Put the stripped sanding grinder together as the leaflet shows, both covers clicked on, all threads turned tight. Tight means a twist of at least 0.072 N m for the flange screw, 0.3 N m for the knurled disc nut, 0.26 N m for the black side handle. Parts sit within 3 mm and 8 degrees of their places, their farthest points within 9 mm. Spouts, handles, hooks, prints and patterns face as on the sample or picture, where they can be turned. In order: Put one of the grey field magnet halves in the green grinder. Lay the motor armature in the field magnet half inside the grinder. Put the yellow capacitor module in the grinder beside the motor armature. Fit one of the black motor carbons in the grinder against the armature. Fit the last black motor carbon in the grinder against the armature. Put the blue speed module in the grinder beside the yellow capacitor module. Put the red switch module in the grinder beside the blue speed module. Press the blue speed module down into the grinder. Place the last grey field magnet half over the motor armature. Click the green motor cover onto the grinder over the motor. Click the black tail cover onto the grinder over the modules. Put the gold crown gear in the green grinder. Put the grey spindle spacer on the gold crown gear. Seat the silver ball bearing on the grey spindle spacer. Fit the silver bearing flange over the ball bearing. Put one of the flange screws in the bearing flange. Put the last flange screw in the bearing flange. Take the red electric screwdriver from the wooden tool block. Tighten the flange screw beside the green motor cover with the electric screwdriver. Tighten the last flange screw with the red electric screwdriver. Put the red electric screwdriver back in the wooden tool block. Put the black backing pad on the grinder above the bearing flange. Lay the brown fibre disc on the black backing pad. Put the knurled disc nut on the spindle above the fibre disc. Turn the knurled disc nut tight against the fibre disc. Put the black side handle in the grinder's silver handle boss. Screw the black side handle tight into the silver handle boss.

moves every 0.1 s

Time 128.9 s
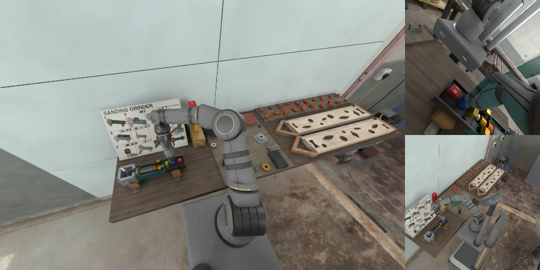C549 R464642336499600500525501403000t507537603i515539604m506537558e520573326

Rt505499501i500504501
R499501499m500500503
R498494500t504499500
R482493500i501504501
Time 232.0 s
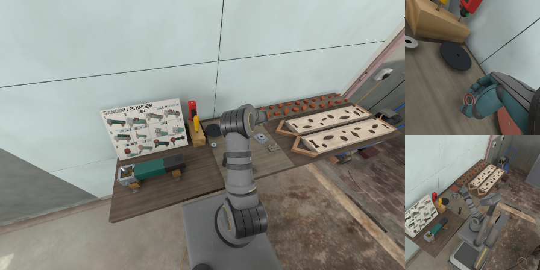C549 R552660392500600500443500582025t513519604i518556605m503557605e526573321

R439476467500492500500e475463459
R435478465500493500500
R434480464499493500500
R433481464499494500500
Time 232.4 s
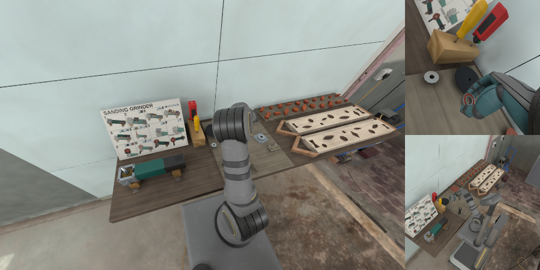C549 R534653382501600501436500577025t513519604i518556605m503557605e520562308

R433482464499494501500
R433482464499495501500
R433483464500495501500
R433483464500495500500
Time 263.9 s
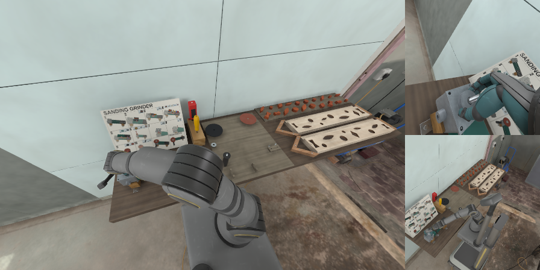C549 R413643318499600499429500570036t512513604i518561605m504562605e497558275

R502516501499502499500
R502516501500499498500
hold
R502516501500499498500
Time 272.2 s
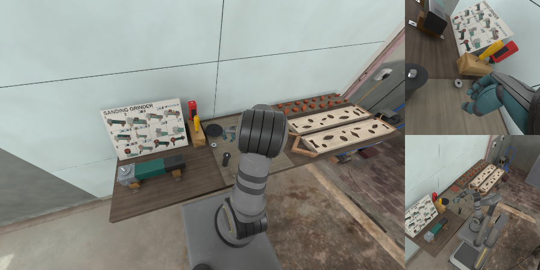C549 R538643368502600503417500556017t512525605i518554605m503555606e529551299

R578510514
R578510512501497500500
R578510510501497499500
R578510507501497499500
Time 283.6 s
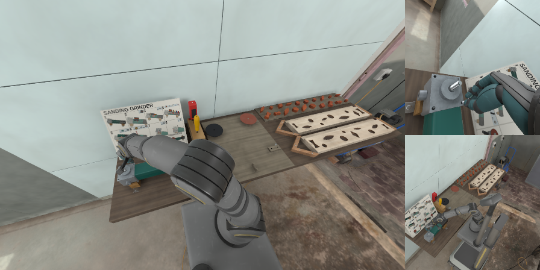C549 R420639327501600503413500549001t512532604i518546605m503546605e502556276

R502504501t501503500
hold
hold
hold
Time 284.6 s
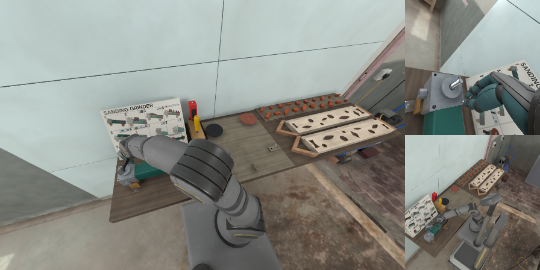C549 R420640327501600503413500549001t513532605i518546605m503546605e502556277

R501502501
hold
hold
hold
hold
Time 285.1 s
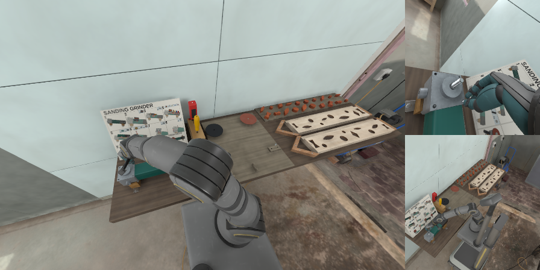C549 R420640327501600503413500549001t513532605i518546605m503546605e501557277

R501500501
hold
R501501501
hold
hold
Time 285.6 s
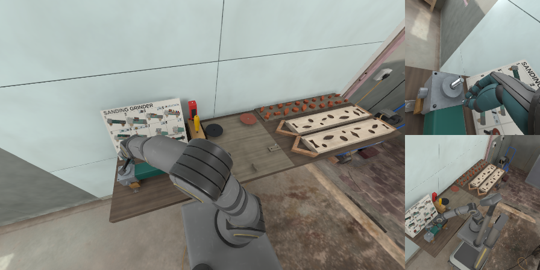C549 R420641327501600503413500549001t513532605i518546605m503546605e501557277

hold
Rt499504499
hold
hold
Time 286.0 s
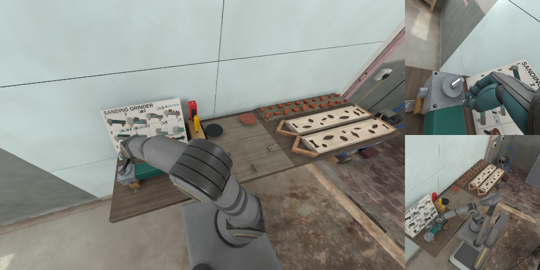C549 R420641327501600503413500549001t512532605i518546605m503546605e501557277

R501500501
R501501501
R501502500
hold
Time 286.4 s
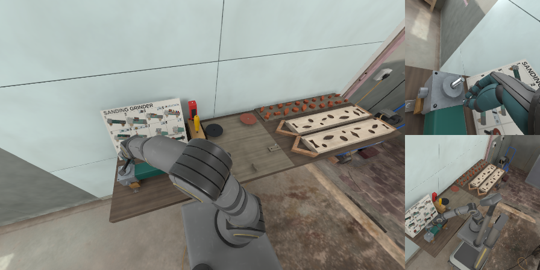C549 R420641327501600503413500549001t512532605i518546605m503546605e501557277

R501501501
hold
R501500501
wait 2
Rt500502499i500499500m500499500
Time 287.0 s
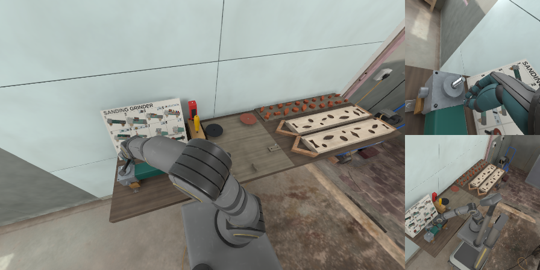C549 R420642327501600503413500549001t512532605i518546605m503546605e501557277

Rt500499500i500499500m500499500
Ri500501500m500501500
Rt500498500i500502500m500502500
Rt500498500i500503500m500503500
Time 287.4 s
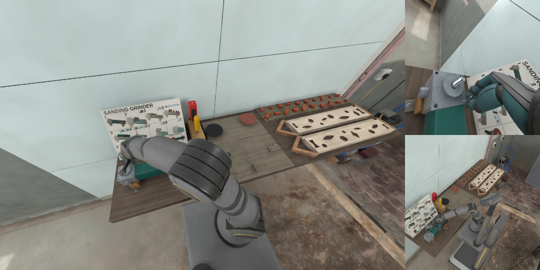C549 R420642327501600503413500549004t512530605i518547605m503547606e501557277

Rt500497500i500503500m500503500
Rt500494500i500506500m500506500
Rt501495500
hold
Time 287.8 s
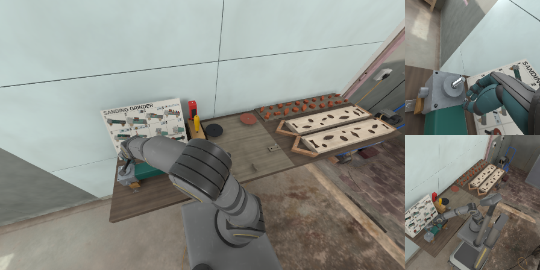C549 R420642327501600503413500549014t512526605i518552605m503553606e501557277

Rm501502500
hold
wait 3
R502491503
R506484507
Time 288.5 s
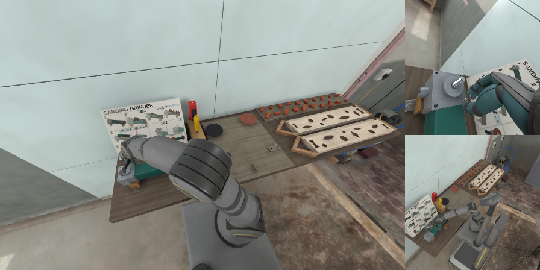C549 R420641327501600503413500549017t513524605i518554605m504555606e501557277

R519486520
R534494532
R550503539
R560508540
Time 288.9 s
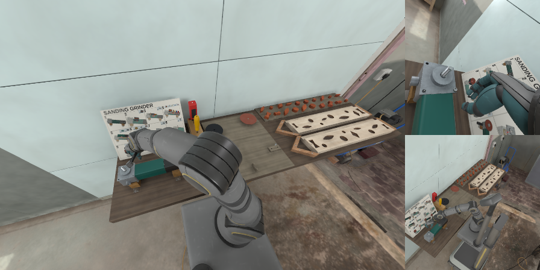C549 R428639334501600503413500549017t513524605i518554605m504555606e506555280

R567509537501500500500
R570509533
R573508530
R574508528500499499500
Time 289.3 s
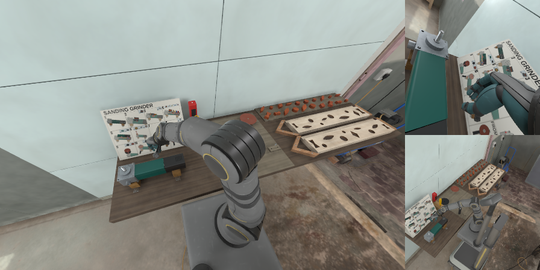C549 R448641345501600503413499549017t513524605i518554605m504555606e516552284

R574507526
R574507525
R574507523
R575508522
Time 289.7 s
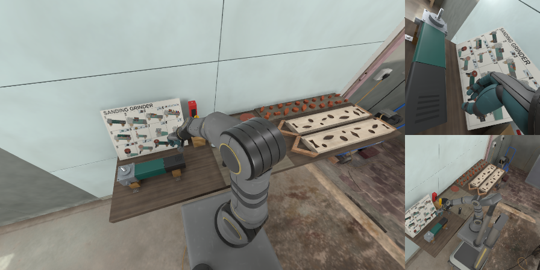C549 R470643352501600503412500548017t513524605i518554605m504555606e523551284

R576508521501500499500
R576507521
R576507520
R576507519e504503514
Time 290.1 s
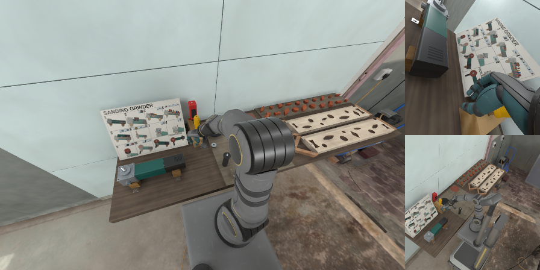C549 R493646359502600504412500548017t513524605i518554605m504555606e526551286

R576507518
R576507517
R576507517
R577507517
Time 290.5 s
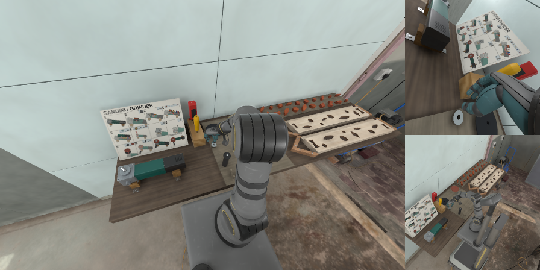C549 R515648364502600504412500548017t513524605i518554605m504555606e527553292

R577507516
R577507515
R577507514
R577507513501499499500
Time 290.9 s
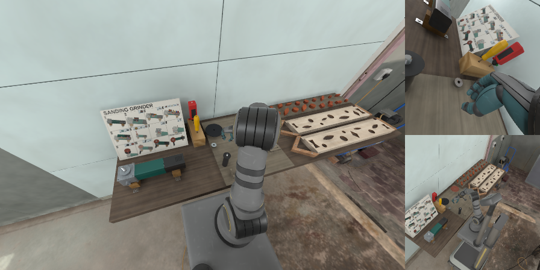C549 R538650369502600504412500548017t513524605i518554605m504555606e531557302

R577507513
R577507512e527528534
R577507510e530531532
R577507508
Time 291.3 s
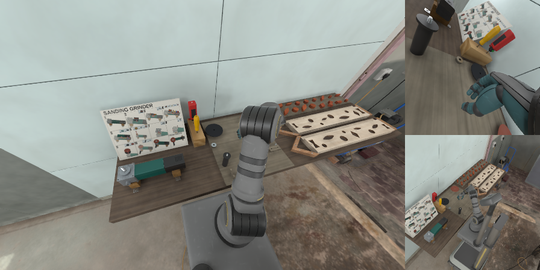C549 R562652373502600505412500547017t513524605i518554605m504555606e539565313

R577506506
R577506504
R577506502
R577507498
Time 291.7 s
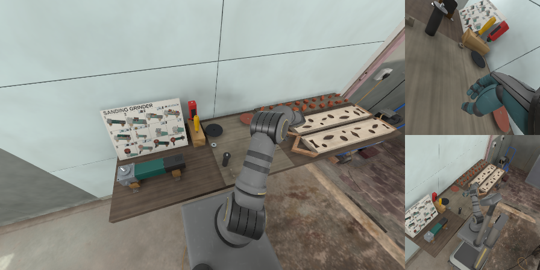C549 R585654374502600504412500547017t513524605i518554605m504555606e551576320

R572507493501500499500
R565507488
R549509487
R533511488
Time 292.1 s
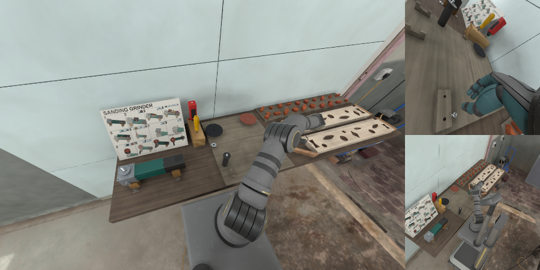C549 R606656372503600505412500547017t513524605i518554605m504555606e566588319

R518510492
hold
hold
hold
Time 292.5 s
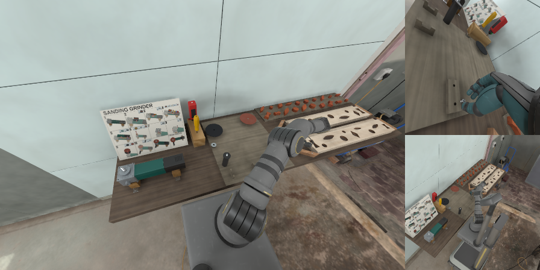C549 R610659370503600505412500547017t513524605i518554605m504555606e569591319

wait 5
R499499500
hold
R498500500
R499500500
R499500500
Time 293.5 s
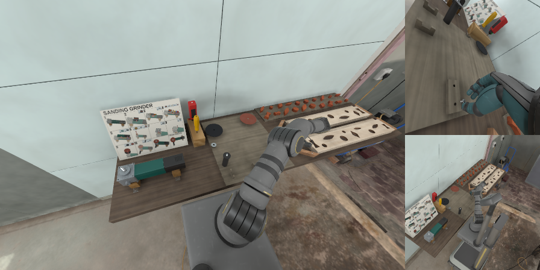C549 R610659370503600505412500547017t513524605i518554605m504555606e569590319

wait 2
R499503500501499500500
R499506501
R499510501
R499511501
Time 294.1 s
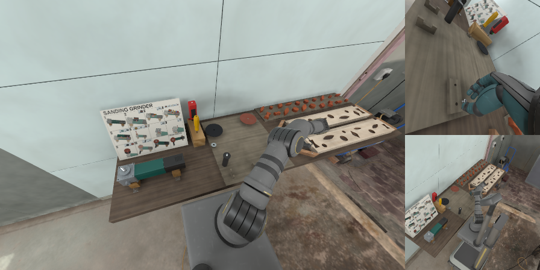C549 R610661370503600506411500546017t513524605i518554605m504555606e569591319

R499509501
R500507501
hold
R500502500
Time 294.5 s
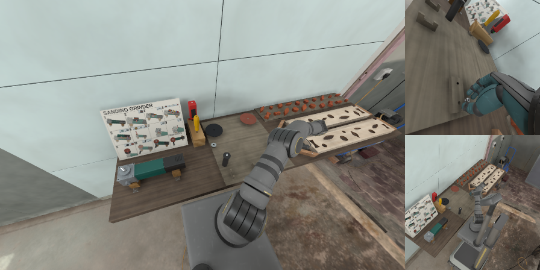C549 R610663370503600506411500546017t513524605i518554605m504555606e569592319

hold
Rt500504500i500498500m500496500
Rt500506500i500496500m500494500
Ri500495500
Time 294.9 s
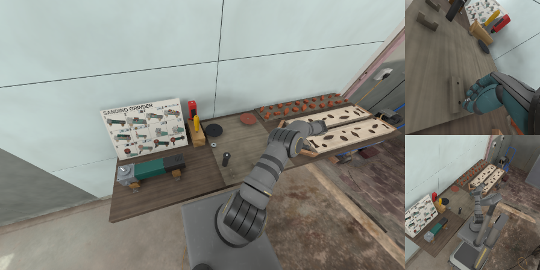C549 R610663370503600506411500546010t513528605i518551605m504551606e569592319

Rt500505500i500495500m500494500
Rt500505500i500495500m500494500
Rt500505500i500495500m500494500
Rt500500499m500498499
